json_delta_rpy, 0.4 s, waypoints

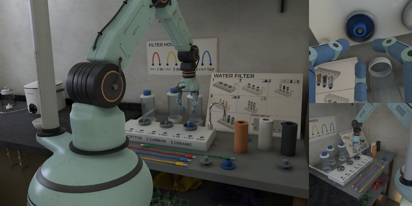R 534 115 141, 3 1 -100, 40 92 2, 36, tips 0 -26 146, 22 13 147, -22 13 147. Base. Camera -372 -605 495, 66 70 -27, 71 -70 -6

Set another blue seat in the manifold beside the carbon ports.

{"arm": {"position": {"x": 73.7, "y": -10.2, "z": 27.9}, "rotation": {"roll": -0.2, "pitch": 0.7, "yaw": -3.1}, "grip": 0.26, "thumb": {"thumb_x": 0.0, "thumb_y": -0.3, "thumb_z": 0.1}, "index": {"index_x": 0.5, "index_y": 0.5, "index_z": 0.2}, "middle": {"middle_x": -0.7, "middle_y": 0.3, "middle_z": 0.2}}, "base": {"forward": -0.1, "left": -0.1, "turn_left": 0.0}}
